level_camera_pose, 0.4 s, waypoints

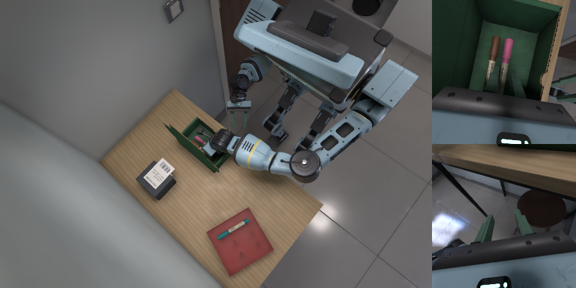R -19 1295 574, -3 57 -82, -100 0 4, 44. L -157 1212 451, -40 88 25, 66 8 75, 21. Base. Camera 2040, -9 93 35, 99 10 0
R495824394497557418400500504044 L461803363460588525566508575021 B500500500

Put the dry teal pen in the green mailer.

L463785360460588525566508575028 B500501500
